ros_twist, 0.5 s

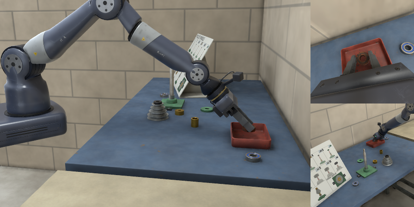R 583 -529 48, 50 -51 -70, -71 -71 1, 39. Base. Camera -176 -1168 382, 53 81 -27, 84 -55 -1

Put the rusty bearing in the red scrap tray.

twist: {linear: {x: 0.004, y: 0.003, z: -0.045}, angular: {x: -0.01, y: 0.00, z: 0.02}}
gripper: {position: 0.029}
cmd_vel: {linear: {x: 0.000, y: 0.000}, angular: {z: 0.000}}
